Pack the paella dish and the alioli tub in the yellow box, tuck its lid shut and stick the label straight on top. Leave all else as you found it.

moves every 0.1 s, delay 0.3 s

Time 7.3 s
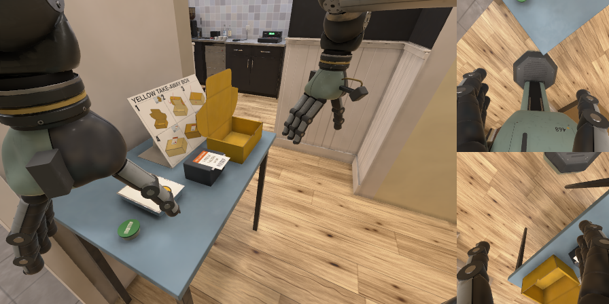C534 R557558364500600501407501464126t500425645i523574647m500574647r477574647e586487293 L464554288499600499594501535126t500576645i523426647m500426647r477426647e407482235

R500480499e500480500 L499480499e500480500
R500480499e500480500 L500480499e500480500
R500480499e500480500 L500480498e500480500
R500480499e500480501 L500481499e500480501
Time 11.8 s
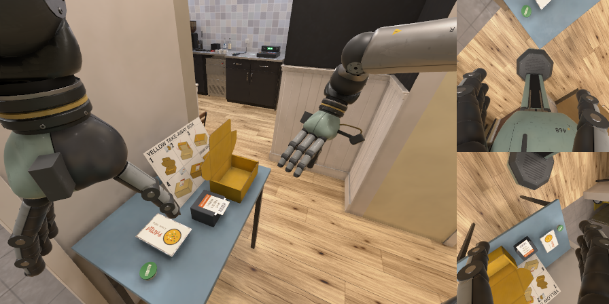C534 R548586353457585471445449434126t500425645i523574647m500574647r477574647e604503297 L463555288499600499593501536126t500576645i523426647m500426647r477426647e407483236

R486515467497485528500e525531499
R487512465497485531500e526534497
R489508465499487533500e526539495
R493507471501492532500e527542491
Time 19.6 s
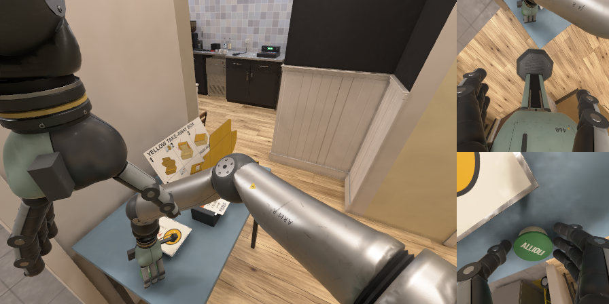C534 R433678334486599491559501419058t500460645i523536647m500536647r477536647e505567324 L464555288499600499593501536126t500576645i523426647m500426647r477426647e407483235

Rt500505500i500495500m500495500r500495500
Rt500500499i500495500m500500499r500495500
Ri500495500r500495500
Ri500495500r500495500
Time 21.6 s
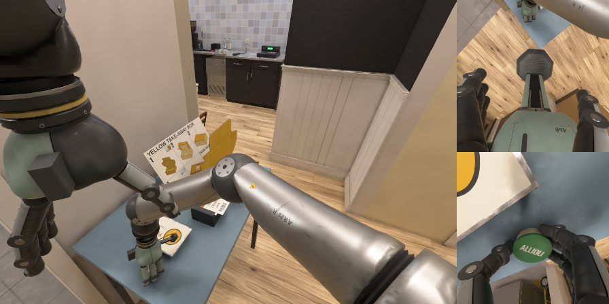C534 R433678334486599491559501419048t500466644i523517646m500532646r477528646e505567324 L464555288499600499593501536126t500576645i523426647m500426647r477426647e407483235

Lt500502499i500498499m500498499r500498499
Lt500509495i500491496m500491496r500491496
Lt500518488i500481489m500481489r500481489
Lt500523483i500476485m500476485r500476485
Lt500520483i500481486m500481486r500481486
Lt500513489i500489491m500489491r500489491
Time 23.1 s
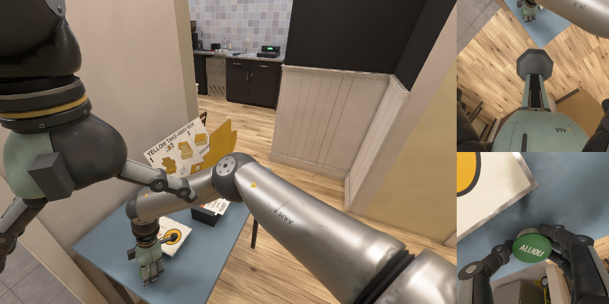C534 R433676334486599491559501419048t500465645i523516646m500531647r477527647e506565325 L464555288499600499593501536126t500602625i523399630m500399630r477399630e407483235

R530473514499503500500 L496517514500496500500t500500501i500501500m500501500r500501500
R537476517499504500500 L493526523500494500500t500497502i500502501m500502501r500502501
R540481518500504500500 L491533528500493500500t500499501
R542486520500504500500 L489536530501492500500t500499501i500501501m500501501r500501501
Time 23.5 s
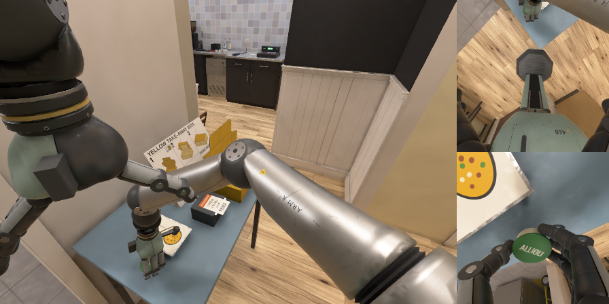C534 R439666337486599491557501418048t500465645i523516646m500531647r477527647e515556331 L463558290499600499593501537126t500602625i523399630m500399630r477399630e406485239

R544490520499505500500e540487511 L488538531501491501500t500496504i500503502m500503502r500503502
R543493520500505499500 L489537531501491501500t500499501i500502501m500502501r500502501
R544495520500504499500 L489537531501491500500t500497503i500503502m500503502r500503502
R545497520500504500500 L488537531501491500500t500499501i500501500m500501500r500501500
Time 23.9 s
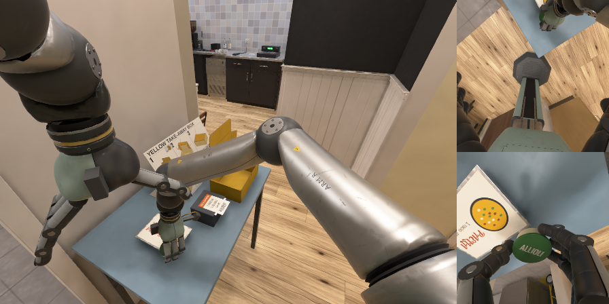C534 R456658345485599492551501414048t500465645i523516646m500531647r477527647e534550337 L458572302500600499588501548126t500601626i523402632m500402632r477402632e405492251

R544498519500504500500 L488537531501491500500t500494505i500503502m500503502r500503502e503519524
R545497519500504500500 L488538531501491500500t500497502i500502501m500502501r500502501e504520524
R543495519500504500500 L488537531501491500500t500495505i500504503m500504503r500504503
R543494518500504500500 L488537531501491500500t500499501i500500499m500500499r500500499
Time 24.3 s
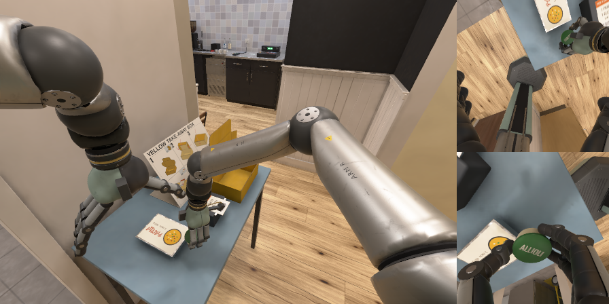C534 R476657355485599493545501411048t500465645i523516646m500531647r477527647e551547339 L453589317500600499581501559126t500598629i523405633m500405633r477405633e405500262

R543491518500504500500 L487537531501491500500t500494504i500503502m500503502r500503502
R543489518500504499500 L487536531501492500500t500497502i500501501m500501501r500501501
R542488517500504499500e531500494 L488536531502492501500t500495504i500505504m500505504r500505504
R540487516500504500500e532498492 L488537531502491501500
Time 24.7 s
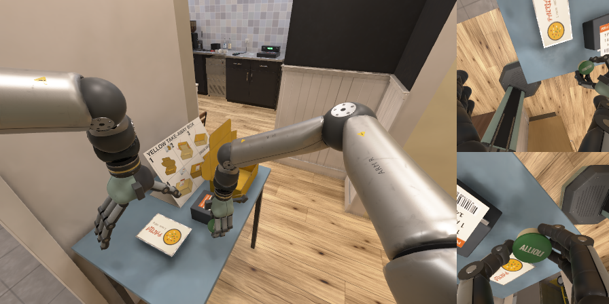C534 R495654363484599494540501408048t500465645i523516646m500531647r477527647e567545338 L448606331500600498572501570126t500594633i523408635m500408635r477408635e407511273

R533489512499503500500e524499493 L488537531501491500500t500496503i500505503m500505503r500505503
R521491508500502500500e517503495 L488536531501492500500t500496503i500504502m500504502r500504502
R511495504e509505498 L487536531501491500500t500499501i500502501m500502501r500502501
R504498500 L487537532501491500500t500497502i500502501m500502501r500502501e517540520
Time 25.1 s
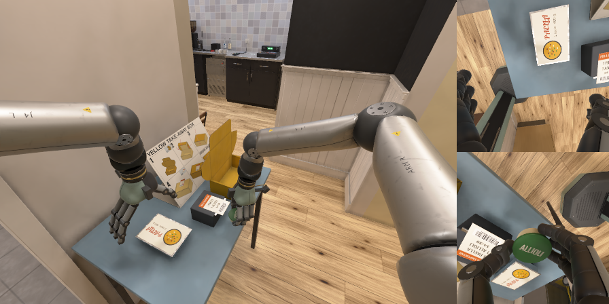C534 R514648371484598495534500406048t500465645i523516646m500531647r477527647e580544334 L442624347500600499561501580126t500589636i523413639m500413639r477413639e411523283

L488536531501492500500t500499500i500500501m500500501r500500501e521544519
R500500499 L488535529501492500500i500499500m500499500e525548517
L491528524502493501500t500501500r500499500e525545513
L494519516502495501500e522534508
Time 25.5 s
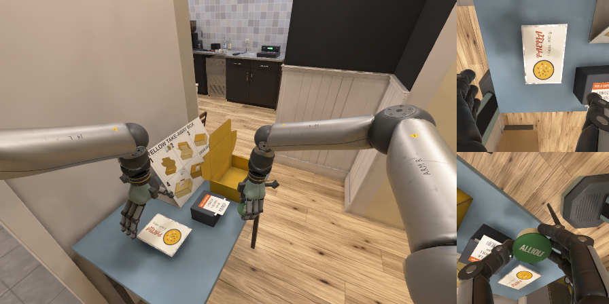C534 R518647372484599495533501406048t500465645i523516646m500531647r477527647e583545334 L437641361500600499550501587126t500586638i523415640m500415640r477415640e420540292

Ri500497499m500495498 L496510508e516520503
hold
hold
hold
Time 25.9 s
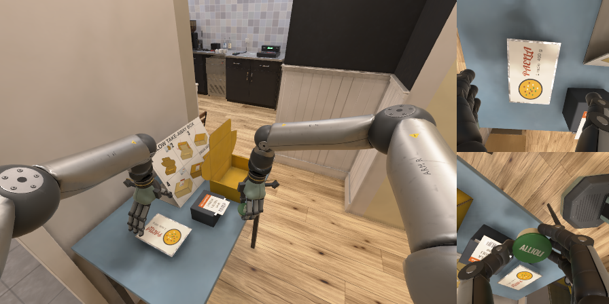C534 R518647372484599495533501406048t500465645i523516646m500531646r477527647e583545333 L434650369500600500543500590126t500588638i523414640m500414640r477414640e429555296

hold
hold
hold
R499499499 L500499497
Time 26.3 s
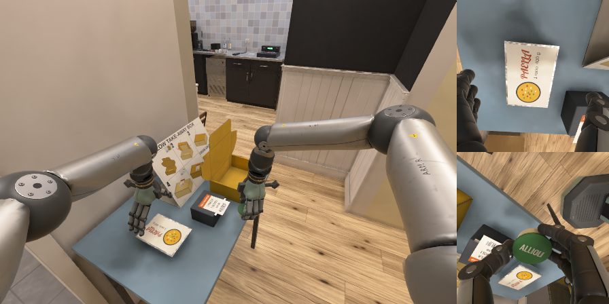C534 R518647373484599495533501406048t500465645i523516646m500531646r477526646e583545334 L434650369500600500543500590126t500587638i523414640m500414640r477414640e429555296

hold
hold
hold
L502505498t500499500i500501500m500501500r500501500
L504511496t500497502i500503502m500503502r500503502
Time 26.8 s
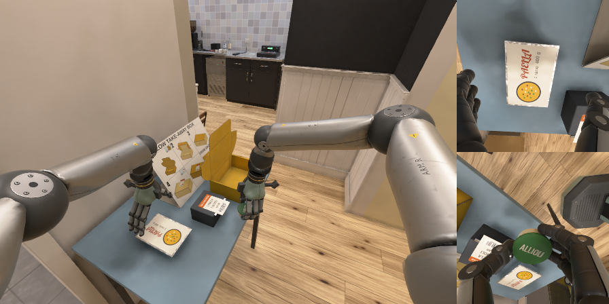C534 R517647373484599495533501406048t500465645i523516646m500531646r477526646e583545334 L434650369500600500543500590126t500587638i523414640m500414640r477414640e428555296

L507519495i500503502m500503502
L509526494t500497502i500501501m500501501
L511531493500501500500t500496502i500504502m500504502r500504502
L510530493t500494503i500502501m500502501
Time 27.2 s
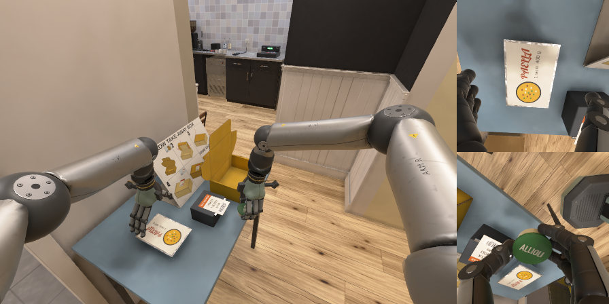C534 R517647373484599495533501406048t500465645i523516646m500531646r477526646e582545334 L435653368500600500543500590126t500586639i523416640m500416640r477416641e428558296

R500500498 L507527495t500497501
L503524497t500500499r500501500
L501521498t500497501i500502501m500502501r500502501
L500517499t500502499i500501500m500501500r500500501
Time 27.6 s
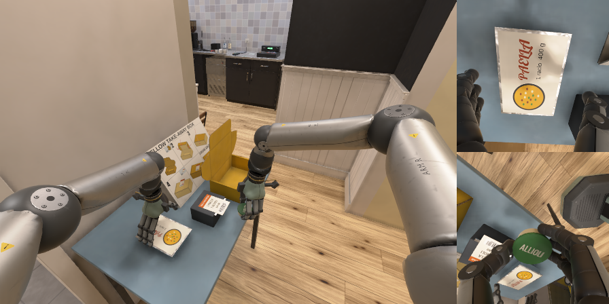C534 R517647372484599495533501406048t500465645i523516646m500531646r477526646e583545334 L440668366500600500544500590126t500581642i523418642m500418642r477420643e431566296

L499512499t500500501i500503502m500503502r500501501
L500508499t500501500i500501501m500501501
Lt500493503i500504502m500504502r500505502
Lt500499501i500501501m500501501r500501501
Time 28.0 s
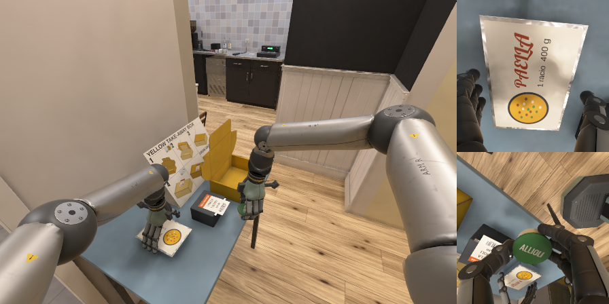C534 R517647372484599495533501406048t500465645i523516646m500531646r477526646e583545334 L440676365500600500544500590126t500581641i523420643m500420643r477420644e435572296

Lt500497502r500502501
Lt500493503i500503501m500503501r500504502
L500500498t500485505i500508503m500508503r500509503
Lt500484506i500509504m500509504r500510504
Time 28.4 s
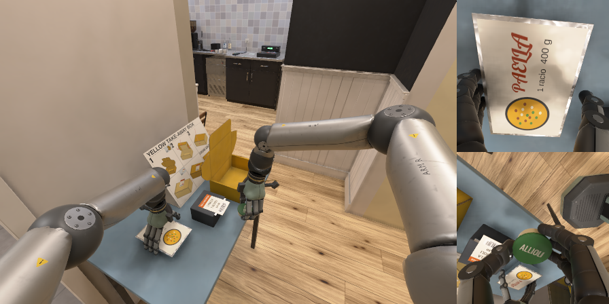C534 R517647372484599495533501406048t500465645i523516646m500531646r477526646e583545334 L440676366500600500544500590126t500579643i523422644m500422644r477422645e435573296

Lt500485505i500510504m500510504r500511504
Lt500489503r500509503
Lt500489503m500507503r500509503
Lt500488503i500508503m500508503r500510503
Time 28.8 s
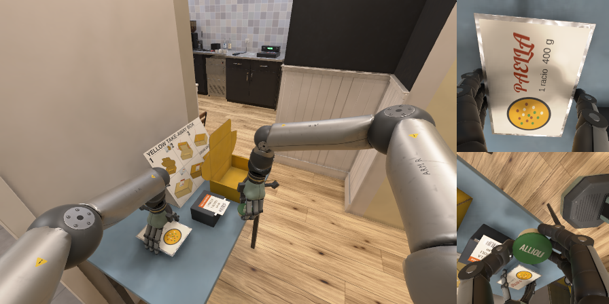C534 R517647372484599495533501406048t500465645i523516646m500531646r477526646e583545334 L440676366500600500544500590122t500568648i523427647m500427647r477428647e435573296

Lt500489502r500510502
Lm500508502
hold
L500500499
L500497499
L500493499
L499486499t500488502i500507501
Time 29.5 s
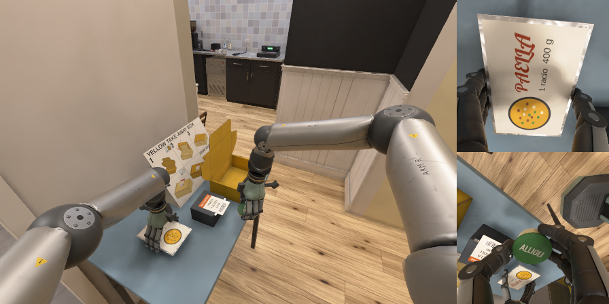C534 R517647372484599495533501406048t500465645i523516646m500531646r477526646e583545334 L440676366500600500544500590117t500565648i523430648m500430648r477431647e435573296

L500479498500499500500
L505477494500494499500
L510478490500488499500
L514481488500485500500t500486502m500507501r500509501
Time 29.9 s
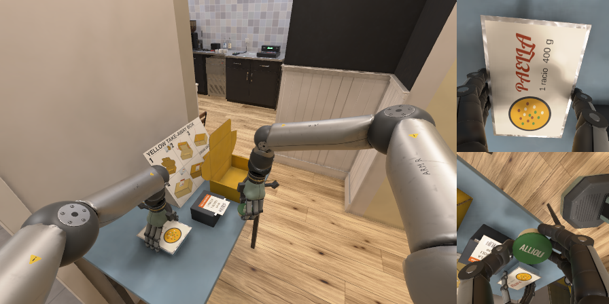C534 R517647372484599495533501406048t500465645i523516646m500531646r477526646e583545333 L440673366500600500544500590117t500566648i523431648m500431648r477432647e433568296

L516483488500484500500
L517482488500483500500
L517481487499483500500
L517482487499484499500
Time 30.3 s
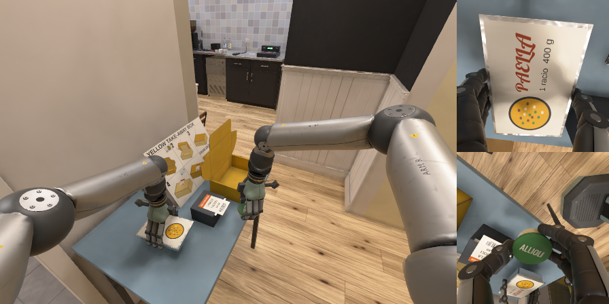C534 R517647372484599495533501406048t500465645i523516646m500531646r477526646e583545334 L445664362500600500527500596116t500566647i523431648m500432648r477432647e425562295

L516482488500483499500
Re498500501 L516482488500483500500e495490499
L516483487500483500500e499486499
L516483488500484500500e499484499
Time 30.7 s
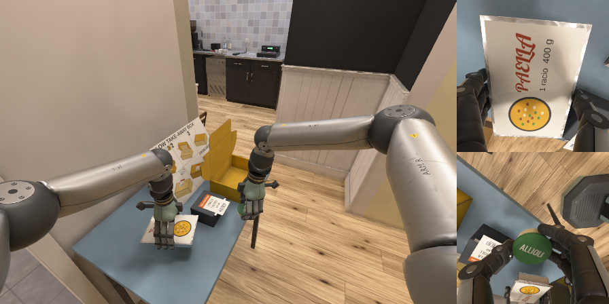C534 R517647372484599495533501406048t500465645i523516646m500531646r477526646e583545334 L452656357500600500501500600116t500565647i523431648m500432647r477432647e421558294

L514484489500486499500e501486499
L510488492499490499500e502491500
R499499499 L506493495499493500500e503497501
L503497497e503499501
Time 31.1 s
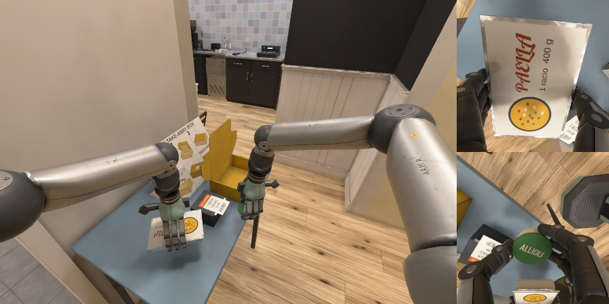C534 R517646372484599495533501406048t500465645i523516646m500531646r477526646e583545333 L459648353500600501476499597116t500565647i523431647m500432647r477432647e421551294

Le500499500
hold
hold
Lm500506502r500509503 B500499501
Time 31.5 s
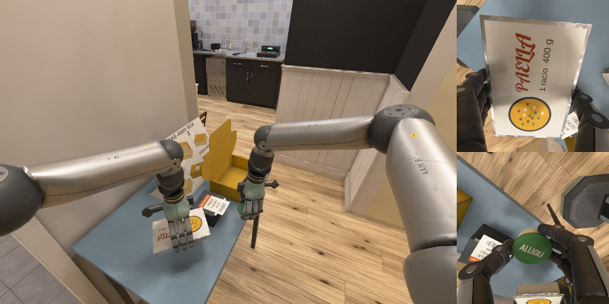C534 R517647372484599495533501406048t500465645i523516646m500531646r477526646e582545334 L462647351500600500467500595116t500565647i523431647m500432647r477432647e421551294

B500496502
B501491504
B501487507
B502482509
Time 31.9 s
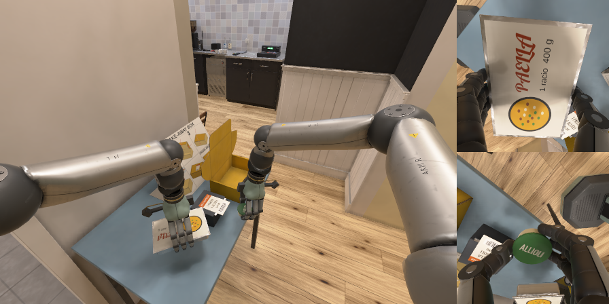C534 R517647372484599495533501406048t500465645i523516646m500531646r477526646e583545334 L462647351500600500468500595116t500565647i523431647m500431647r477432647e422550294

B502478511
B502473513
B503469515
B503466518
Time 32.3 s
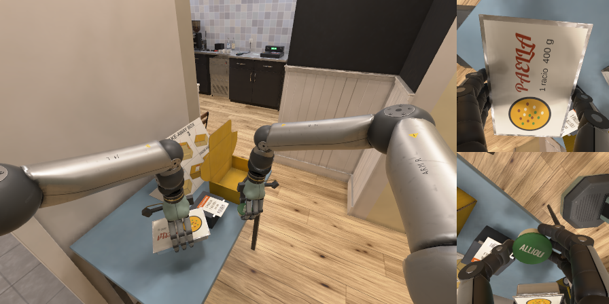C534 R517647373484599495533501406048t500465645i523516646m500531646r477526646e583545334 L462647351500600500468500595116t500565647i523431647m500431647r477432647e422550294

B504462520
B504458521
B505454523
B505451525
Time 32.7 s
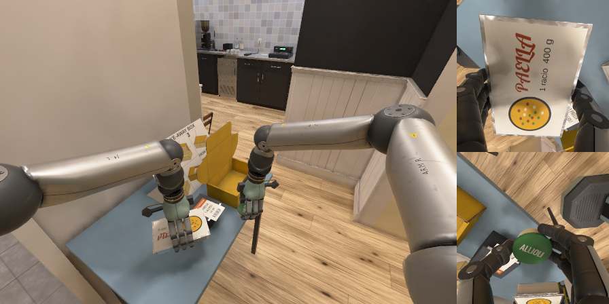C534 R517647372484599495533501406048t500465645i523516646m500531646r477526646e583545334 L462647351500600500468500595116t500565647i523431647m500431647r477432647e422550294

B505448527
B505446528
B506443529
B507440530
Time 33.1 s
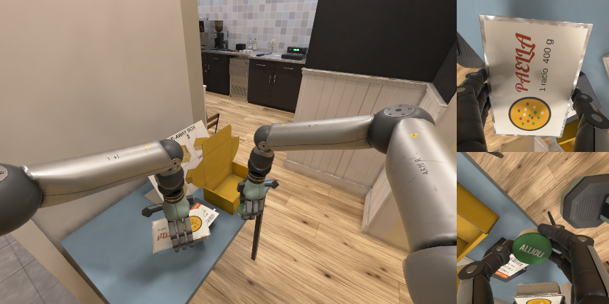C534 R517647372484599495533501406048t500465645i523516646m500531646r477526646e582545334 L462647351500600500468500595116t500565647i523431647m500431647r477432647e421550294

B507438531
Li500505501m500505501r500510502 B507436532
B507436532
B507434534
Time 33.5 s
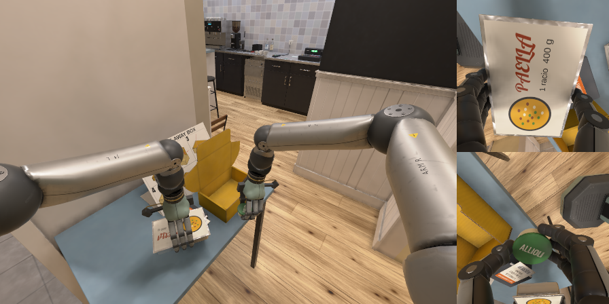C534 R517647372484599495533501406048t500465645i523516646m500531646r477526646e581545331 L462647351500600500468500595116t500565647i523431647m500431647r477432647e419550294

B507434534
B508433534
B508432535
B507432535
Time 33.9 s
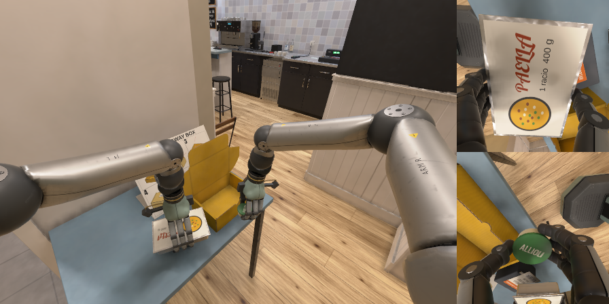C534 R517647372484599495533501406048t500465645i523516646m500531646r477526646e582545334 L462647351500600500468500595116t500565647i523431647m500431647r477432647e421550294

B507432534
L500498498 B508433534
B507435533
B507437532
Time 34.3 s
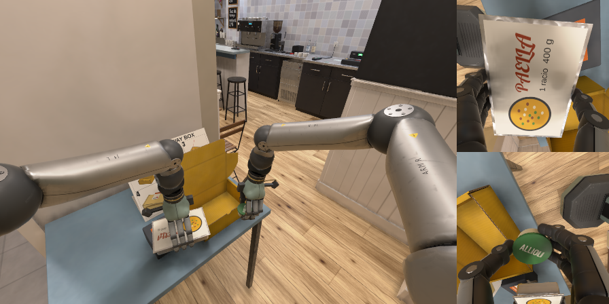C534 R517647372484599495533501406048t500465645i523516646m500531646r477526646e582545334 L462647351500600500468500595116t500565647i523431647m500431647r477432647e421550294

B507438532
B507439532
B506440530
B506443528
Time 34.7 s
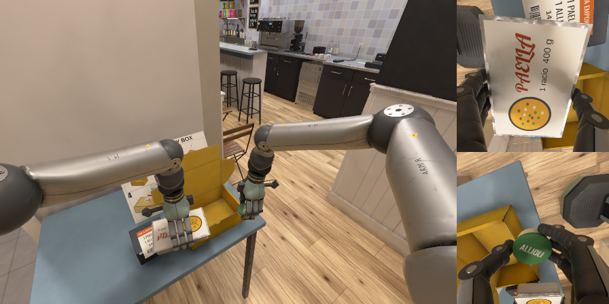C534 R517647372484599495533501406048t500465645i523516646m500531646r477526646e582545334 L462647351500600500468500595116t500565647i523431647m500431647r477432647e421550294

B506447527
B505450526
B504452524
B504455523
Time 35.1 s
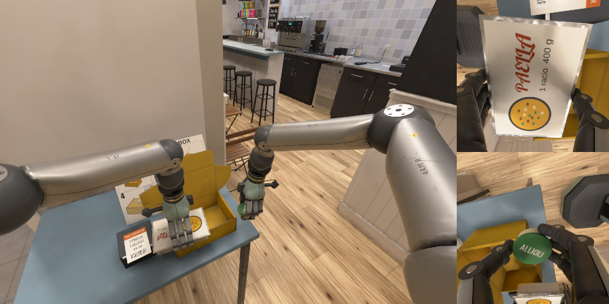C534 R517647372484599495533501406048t500465645i523516646m500531646r477526646e582545334 L461647351500600500468500595116t500565647i523431647m500431647r477432647e421550294

B504459521
B504463519
B504466517
B503471515
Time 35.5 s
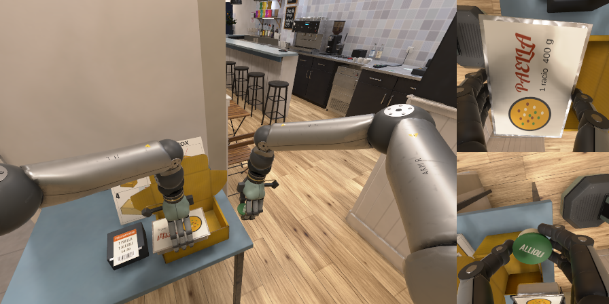C534 R517647372484599495533501406048t500465645i523516646m500531646r477526646e582545333 L461647351500600500468500595116t500565647i523431647m500431647r477432647e421550294

B502475513
B502479511
B501484508
B501488506
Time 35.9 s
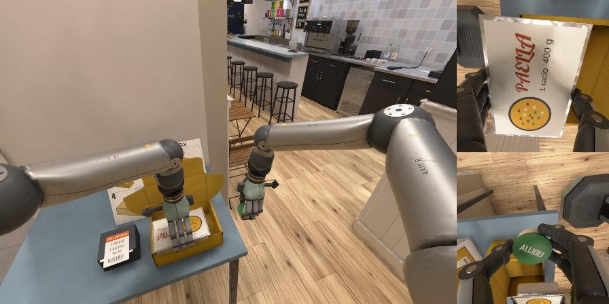C534 R517647372484599495533501406048t500465645i523516646m500531646r477526646e582545333 L461647351500600500468500595116t500565647i523431647m500431647r477432647e420550294

B501492504
Lt500485503i500504501r500511503
hold
hold
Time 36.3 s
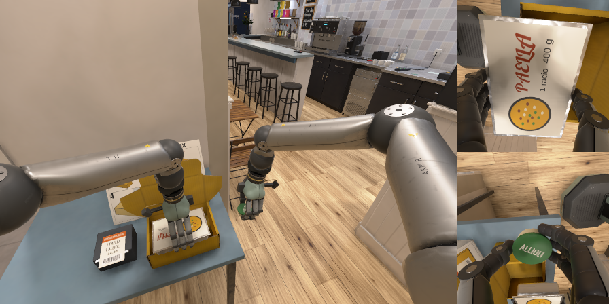C534 R517647372484599495533501406048t500465645i523516646m500531646r477526646e582545334 L461647351500600500468500595116t500565647i523431647m500431647r477432647e421550294

hold
hold
hold
L499500501
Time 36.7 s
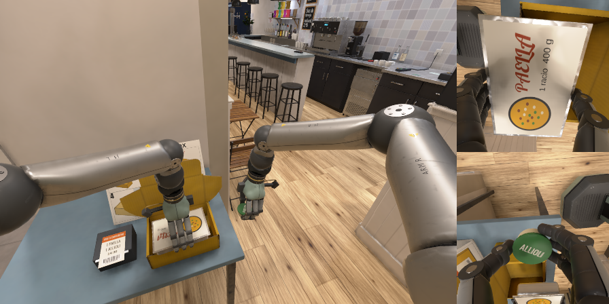C534 R517647372484599495533501406048t500465645i523516646m500531646r477526646e583545334 L462647351500600500468500595116t500565647i523431647m500431647r477432647e421550294

L498502504e505499501
L496504509e510502503
L496506514e514506504
L495509516e516508505
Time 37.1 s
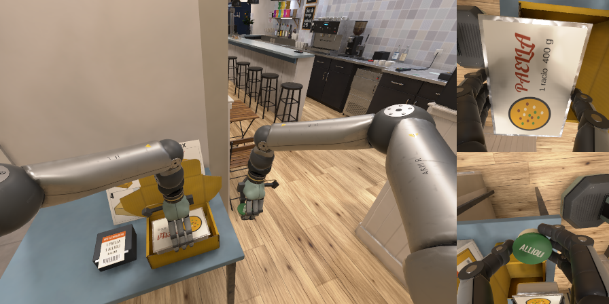C534 R517647372484599495533501406048t500465645i523516646m500531646r477526646e583545334 L461647352500600500468500595116t500565647i523431647m500431647r477432647e422550294

L494510516501500500500
L494509518501499500500
L494510517
L496510513
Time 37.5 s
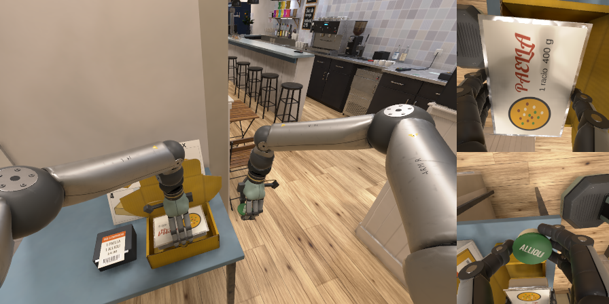C534 R517647372484599495533501406048t500465645i523516646m500531646r477526646e582545333 L459652359500600500468500595116t500565647i523431647m500431647r477432647e429554296

L497511508
L498512503
L499512500
L499513498
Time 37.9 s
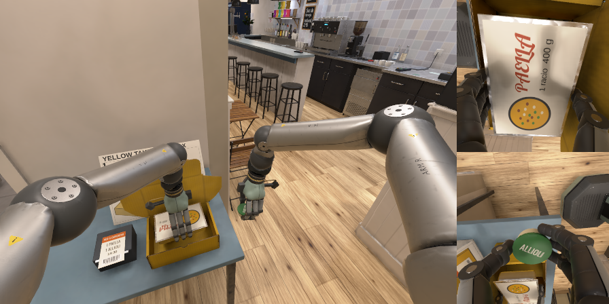C534 R517647372484599495533501406048t500465645i523516646m500531646r477526646e582545333 L457657365500600499467501594116t500565647i523431647m500431647r477432647e439561297

L499513498
L500515499
L500518499501500500500
L499518499
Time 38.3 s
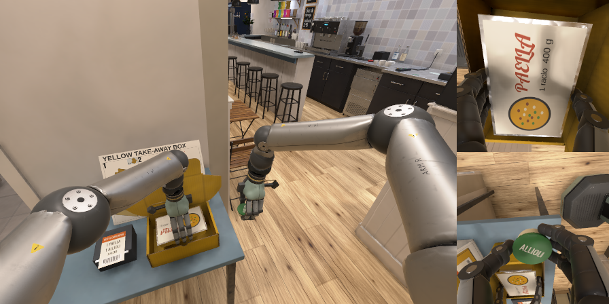C534 R517647372484599495533501406048t500465645i523516646m500531646r477526646e582545334 L457664366500600500467501594116t500565647i523431647m500431647r477432647e441565297

L500517498
L500512498
L500508499e507508499
L500505499e506506499
